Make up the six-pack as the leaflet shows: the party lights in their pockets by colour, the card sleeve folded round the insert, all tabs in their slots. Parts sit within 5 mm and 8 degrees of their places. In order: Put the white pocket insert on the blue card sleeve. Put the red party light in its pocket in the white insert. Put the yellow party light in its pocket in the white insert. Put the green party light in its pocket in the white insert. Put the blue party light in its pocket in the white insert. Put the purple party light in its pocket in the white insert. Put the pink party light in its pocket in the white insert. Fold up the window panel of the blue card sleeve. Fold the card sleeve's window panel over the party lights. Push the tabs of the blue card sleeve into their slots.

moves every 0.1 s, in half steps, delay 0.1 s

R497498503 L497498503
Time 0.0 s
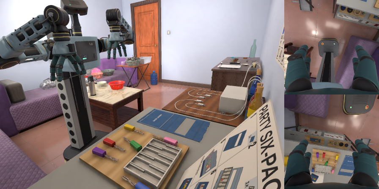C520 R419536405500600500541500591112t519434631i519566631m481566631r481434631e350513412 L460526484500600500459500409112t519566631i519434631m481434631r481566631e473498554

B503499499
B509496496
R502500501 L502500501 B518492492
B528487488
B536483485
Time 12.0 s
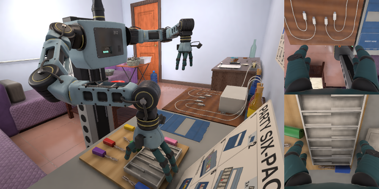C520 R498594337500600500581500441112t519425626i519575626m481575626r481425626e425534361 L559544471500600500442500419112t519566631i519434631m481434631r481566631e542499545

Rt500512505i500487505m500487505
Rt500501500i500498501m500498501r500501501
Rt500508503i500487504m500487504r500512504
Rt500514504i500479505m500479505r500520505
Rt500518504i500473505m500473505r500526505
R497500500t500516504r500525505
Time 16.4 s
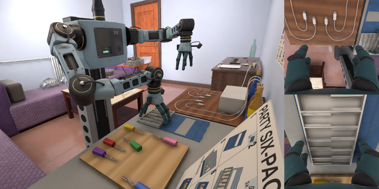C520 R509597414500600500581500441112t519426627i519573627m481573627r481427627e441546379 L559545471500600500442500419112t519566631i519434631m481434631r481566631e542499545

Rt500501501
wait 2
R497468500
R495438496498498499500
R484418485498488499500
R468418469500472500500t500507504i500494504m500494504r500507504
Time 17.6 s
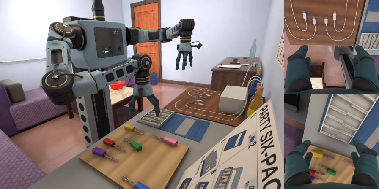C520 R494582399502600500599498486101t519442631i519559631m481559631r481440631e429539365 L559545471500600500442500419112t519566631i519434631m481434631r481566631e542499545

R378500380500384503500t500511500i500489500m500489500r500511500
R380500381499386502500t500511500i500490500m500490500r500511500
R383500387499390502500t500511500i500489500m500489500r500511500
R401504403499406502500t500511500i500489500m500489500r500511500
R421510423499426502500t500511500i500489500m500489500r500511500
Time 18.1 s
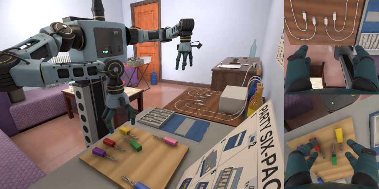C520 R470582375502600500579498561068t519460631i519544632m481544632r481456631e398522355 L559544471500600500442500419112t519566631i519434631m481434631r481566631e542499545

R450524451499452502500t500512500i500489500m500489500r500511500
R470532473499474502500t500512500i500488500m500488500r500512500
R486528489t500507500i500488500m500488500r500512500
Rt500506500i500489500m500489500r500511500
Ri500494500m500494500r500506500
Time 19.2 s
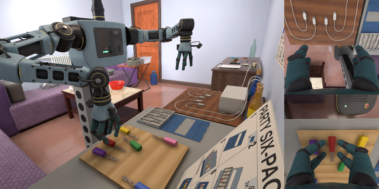C520 R461588366501600500558499581028t519478631i519522631m481522631r481477631e387514356 L559544471500600500442500419112t519566631i519434631m481434631r481566631e542499545

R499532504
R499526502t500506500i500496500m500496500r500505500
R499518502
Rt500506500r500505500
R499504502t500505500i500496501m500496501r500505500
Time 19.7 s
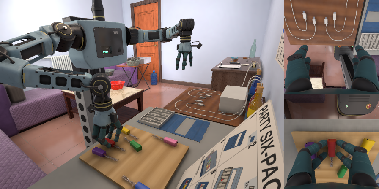C520 R461593367500600500557500582021t519482631i519519631m481519631r481481631e389516357 L559544471500600500442500419112t519566631i519434631m481434631r481566631e542499545

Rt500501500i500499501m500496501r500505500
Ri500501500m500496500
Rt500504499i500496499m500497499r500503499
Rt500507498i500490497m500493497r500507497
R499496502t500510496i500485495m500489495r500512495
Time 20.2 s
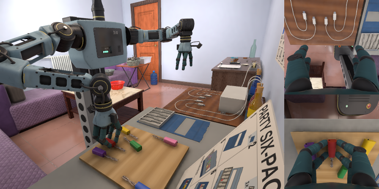C520 R461593367500600500557500582019t519484632i519519631m481517631r481485631e389517357 L559544471500600500442500419112t519566631i519434631m481434631r481566631e542499545

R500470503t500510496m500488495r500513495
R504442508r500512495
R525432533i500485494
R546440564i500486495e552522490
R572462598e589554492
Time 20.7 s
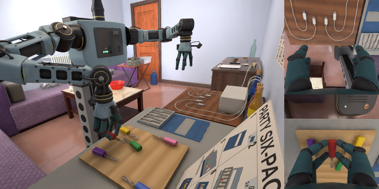C520 R464585370500600500558500582016t519485631i519518631m481516631r481486631e389515356 L559544471500600500442500419112t519566631i519434631m481434631r481566631e542499545

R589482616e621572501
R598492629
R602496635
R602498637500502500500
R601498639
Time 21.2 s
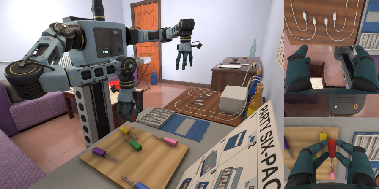C520 R483582393499600500558501582016t519485631i519518631m481516631r481486631e412529357 L559544471500600500442500419112t519566631i519434631m481434631r481566631e542499545

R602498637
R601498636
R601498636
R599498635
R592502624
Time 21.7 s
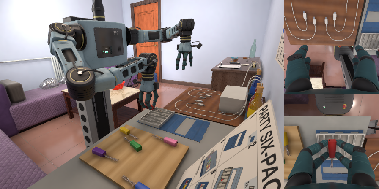C520 R504582421498600499558502581016t519485631i519518631m481516631r481486631e443538372 L559545471500600500442500419112t519566631i519434631m481434631r481566631e542499545

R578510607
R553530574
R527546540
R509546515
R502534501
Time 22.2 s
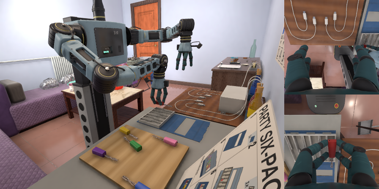C520 R517586438498600499558502581016t519486631i519518631m481516631r481486631e460538389 L559545471500600500442500419112t519566631i519434631m481434631r481566631e542499545

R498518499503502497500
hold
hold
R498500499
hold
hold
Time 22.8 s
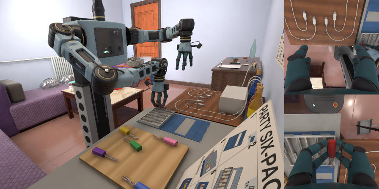C520 R518590439500600500559500581016t519486631i519518631m481516631r481486631e459540390 L559545471500600500442500419112t519566631i519434631m481434631r481566631e542499545

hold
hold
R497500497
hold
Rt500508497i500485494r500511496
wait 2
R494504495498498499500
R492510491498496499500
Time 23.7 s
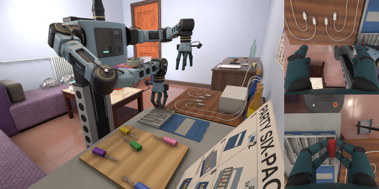C520 R518590438500600500559500581016t519485631i519518631m481516631r481486631e459540390 L559545471500600500442500419112t519566631i519434631m481434631r481566631e542499545

R494516492
R497516495t500506498i500489496m500491497r500508497
R497512497t500502499i500496499m500497499r500503499
R498508499t500499500i500501500m500501500r500499500
Rt500497500i500503500m500503500r500497500
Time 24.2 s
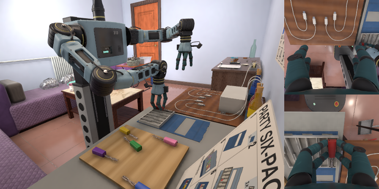C520 R517593437500600500558500582017t519485631i519518631m481516631r481485631e458541389 L559545471500600500442500419112t519566631i519434631m481434631r481566631e542499545

Rt500496500i500504500m500504500r500496500
Rm500504500
R497500500i500503500
Ri500501500
Ri500499500
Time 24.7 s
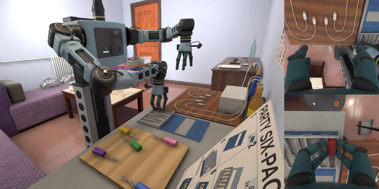C520 R517594437500600500558500582026t519480631i519523631m481520631r481481631e457541389 L559545471500600500442500419112t519566631i519434631m481434631r481566631e542499545

R496482499t500499500r500498500
R496454499
R484434482t500498500i500500499m500501500r500497500
R464432455i500501500
R437448423
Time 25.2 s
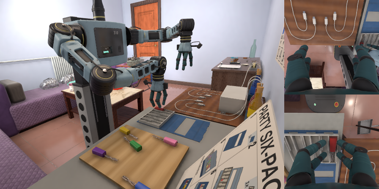C520 R516587436501600500558500582026t519479631i519522631m481521631r481479631e458540388 L559545471500600500442500419112t519566631i519434631m481434631r481566631e542499545

R415470395e418490405
R399488377
R392496370
R390500369
R390500369
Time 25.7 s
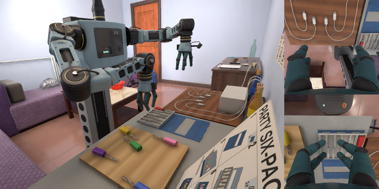C520 R498582414502600500558499582028t519478631i519522631m481522631r481478631e440538370 L559545471500600500442500419112t519566631i519434631m481434631r481566631e542500545

R398504378
R414508396
R437518425
R461530456
R479532478
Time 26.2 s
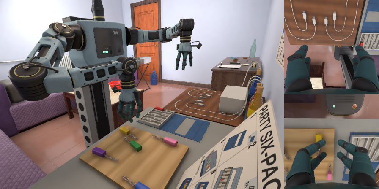C520 R482583394501600500558499582028t519478631i519522631m481522631r481478631e414530358 L559544471500600500442500419112t519566631i519434631m481434631r481566631e542500545

hold
hold
hold
hold
R484502482
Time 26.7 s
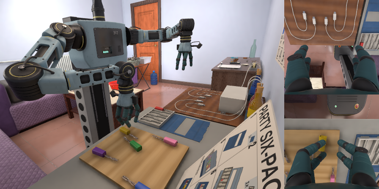C520 R479587391500600500557500582028t519478631i519522631m481522631r481478631e410530357 L559544471500600500442500419112t519566631i519434631m481434631r481566631e542500545

R469502465500498500500
R468502463
R475500474
hold
hold
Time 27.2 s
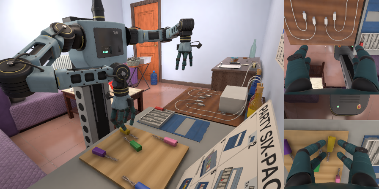C520 R475588386500600500557500582028t519478631i519522631m481522631r481478631e405527356 L559544471500600500442500419112t519566631i519434631m481434631r481566631e542500545

hold
hold
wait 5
R499508502502520501500
R500518503502538501500
R500528503500536500500
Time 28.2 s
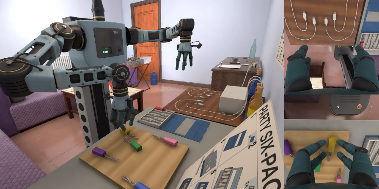C520 R474588386500600500559500581028t519478631i519522631m481522631r481478631e404527356 L559544471500600500442500419112t519566631i519434631m481434631r481566631e542500545

R499530502500522500500t500505500i500495500m500495500r500505500
R497526500
R497516500t500505500i500495500r500505500
Rt500505500i500495500m500495500r500505500
R499502502t500501500i500499500m500495500r500505500
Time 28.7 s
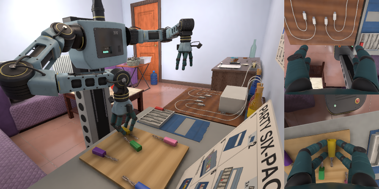C520 R475593386499600500571500571020t519482631i519519631m481518631r481482631e404529357 L559544471500600500442500419112t519566631i519434631m481434631r481566631e542500545

Rt500503499i500495499m500496499r500504499
Rt500506497i500490496m500492497r500508497
Rt500509496i500486494m500489495r500512495
Rm500489495
R499482502500502500500i500487495
R500450503500504500500
R515432513500528500500
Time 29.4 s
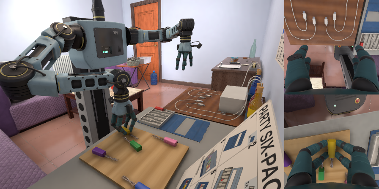C520 R475593386499600500571500570016t519484630i519517631m481515630r481485631e404529357 L559545471500600500442500419112t519566631i519434631m481434631r481566631e542500545

R537436530500566500500
R559454548500604500500
R573474559500630500500e592548529
R581488566500642500500
R582496567500646500500
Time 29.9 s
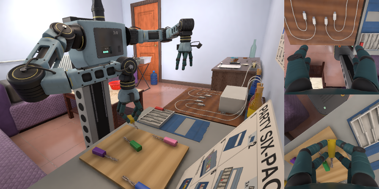C520 R481583391500600501592500538016t519484630i519517631m481515630r481485631e414533359 L559544471500600500442500419112t519566631i519434631m481434631r481566631e542500545

R582498570500648500500e598544557
R582500570498650499500e597530556
R582500570498650499500e596512550
R582500567498650499500e592506552
R582498567498648499500e589500555
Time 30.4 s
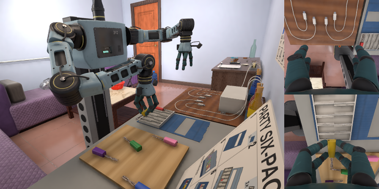C520 R500582406499600500573501431016t519484630i519517631m481515630r481485631e435541370 L559545471500600500442500419112t519566631i519434631m481434631r481566631e542499545

R582498567500648497500e584506568
R582500567498646496500e576510580
R581500566498646496500e569512590
R567516554498624499500
R544538538500586497500
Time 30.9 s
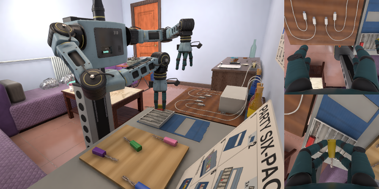C520 R518582419499600500477500403016t519484630i519517631m481515630r481485631e452542384 L559544471500600500442500419112t519566631i519434631m481434631r481566631e542499545

R522552521500546497500
R508546506500520497500
R500530500
hold
hold
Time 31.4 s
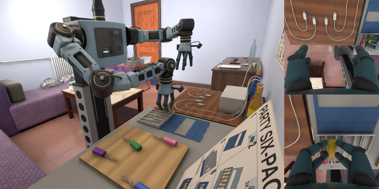C520 R524590424499600500442500419016t519484630i519517631m481515630r481485631e455545392 L559545471500600500442500419112t519566631i519434631m481434631r481566631e542499545

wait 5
R497498497
hold
hold
hold
R498506499
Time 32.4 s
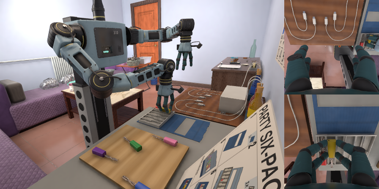C520 R524590424500600500442500419016t519484630i519517631m481515630r481485631e455545392 L559545471500600500442500419112t519566631i519434631m481434631r481566631e542499545

R500512497
R501516498
R500518500t500505498i500490496m500492497r500508496
R498514499t500502499i500497499m500497499r500503499
Rt500499500i500501500m500501500r500499500
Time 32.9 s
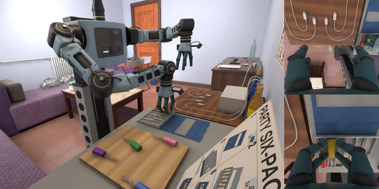C520 R525593424500600500442500419017t519484630i519517631m481515630r481485631e455546393 L559545471500600500442500419112t519566631i519434631m481434631r481566631e542499545

Rt500497500i500503500m500503500r500497500
R497500500i500503500m500503500r500497500
hold
Ri500501500
hold
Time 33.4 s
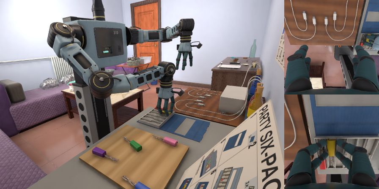C520 R524594424500600500442500419023t519481630i519520631m481518631r481482630e455546393 L559545471500600500442500419112t519566631i519434631m481434631r481566631e542499545

Rr500499500
hold
R496484499
R497454497
R488434480500502500500t500498500i500501500m500502500r500497500
R471432450500506500500m500503500
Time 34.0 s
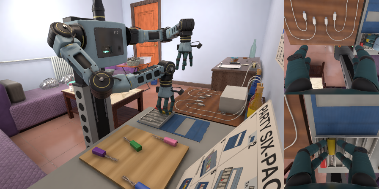C520 R524591424500600500442500419023t519481630i519520631m481519631r481481630e455546392 L559545471500600500442500419112t519566631i519434631m481434631r481566631e542499545

R449448414500510500500i500502500e457496436
R430470383499514502500e431500420
R418488363499516502500e412500415
R411496355499518502500e398498419
R411498353500518503500e393492426
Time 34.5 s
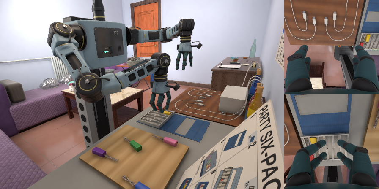C520 R516582410501600500437500422027t519479630i519522631m481521631r481479631e445545380 L559545471500600500442500419112t519566631i519434631m481434631r481566631e542499545

R410498351499518502500e392484433
R410500351499518502500e393478441
R411500353499518502500e395472448
R419502365499518502500e408468458
R430506386499514502500
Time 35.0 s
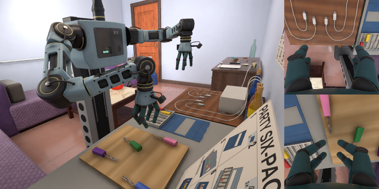C520 R497582377501600500427500432027t519479630i519522631m481522631r481478631e422542367 L559545471500600500442500419112t519566631i519434631m481434631r481566631e542499545

R449518417499510502500
R468532451
R483532476
R492522491
hold
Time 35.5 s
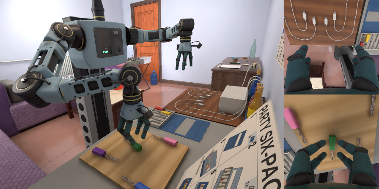C520 R487586361500600500422500437027t519479630i519522631m481522631r481478631e411539363 L559544471500600500442500419112t519566631i519434631m481434631r481566631e542499545

hold
R499500502
hold
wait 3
R500498503
hold
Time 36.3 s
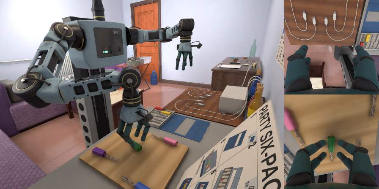C520 R487587360500600500422500437027t519479630i519522631m481522631r481478631e410539363 L559544471500600500442500419112t519566631i519434631m481434631r481566631e542499545

hold
R499500502
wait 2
R497512500500502500500
R497522500
R497530500
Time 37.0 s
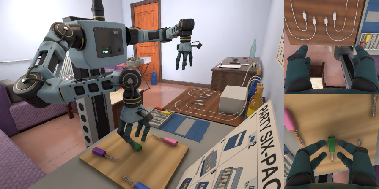C520 R487588360500600500422500437027t519479630i519522631m481522631r481478631e411539363 L559544471500600500442500419112t519566631i519434631m481434631r481566631e542499545

R497530500t500503500i500496500m500496500r500504500
R499522502
R499514502t500503500i500496500
Rt500503500i500496500m500496500r500504500
Rt500503501i500496501m500496501r500504501
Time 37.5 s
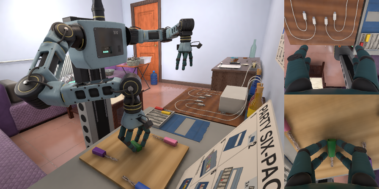C520 R487593360500600500422499438021t519482630i519519631m481518631r481482630e410541364 L559544471500600500442500419112t519566631i519434631m481434631r481566631e542499545

Rt500503501i500498501
Rt500499500i500499500m500499500r500501500
Rt500503498i500493497m500495497r500505497
Rt500506497i500488495m500490496r500510496
R499484502500498500500t500508497i500486494m500488495r500512495
R499450504500496500500i500488495r500511496
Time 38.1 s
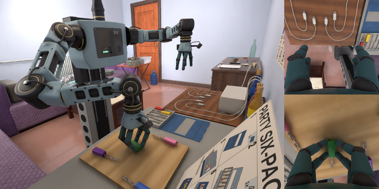C520 R487593360500600500422499438017t519483630i519517631m481516631r481485630e410541364 L559545471500600500442500419112t519566631i519434631m481434631r481566631e542499545

R505430519500472500500
R513434547500432500500
R521454572502394501500
R527474587502370501500
R531488595502358501500e547494500
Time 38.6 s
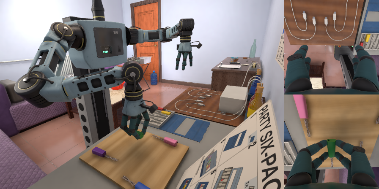C520 R489583366500600499444499417017t519483630i519516631m481515630r481485630e413539363 L559544471500600500442500419112t519566631i519434631m481434631r481566631e542499545

R530496599501354498500e550494502
R530498599501352498500e554492503
R530498599501352498500
R530498599502352501500
R532498601502352501500
